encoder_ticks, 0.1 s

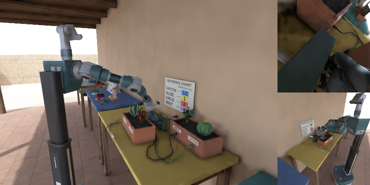R joints 56 60 -95 60 -109 69 -37, 447 -531 25, 17 13 -98, -65 -73 -21, 1, tips 17 34 106, 19 56 108, 6 45 63, -11 43 56, -22 42 51. Torso joints 891. Base. Camera -773 -872 626, 91 36 -23, 37 -93 -1
2687,2726,968,2728,811,2832,1631,1,17,34,106,19,56,108,6,45,63,-11,43,56,-22,42,51,891,0,0,2048

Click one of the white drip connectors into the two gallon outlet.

2685,2727,970,2721,816,2824,1619,0,19,52,96,22,41,98,6,45,63,-11,44,55,-22,42,51,891,0,0,2048
